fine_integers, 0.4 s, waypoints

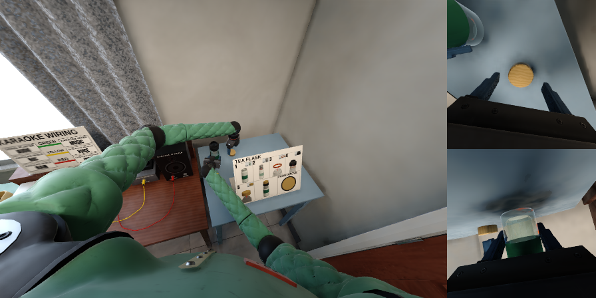R 784 200 800, 88 1 -47, -1 100 0, 64. L 872 86 814, 0 0 -100, 93 -37 0, 88. Base. Camera 142 18 1656, 64 12 -76, 18 -98 0
78358,19955,80041,-136,20595,110,6359,87234,8557,81355,-26025,-17570,-87,8774,0,0,0

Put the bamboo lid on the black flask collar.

78368,19941,80019,-147,20626,94,5179,87107,8733,78169,-25903,-17761,-48,8774,3,2,-1
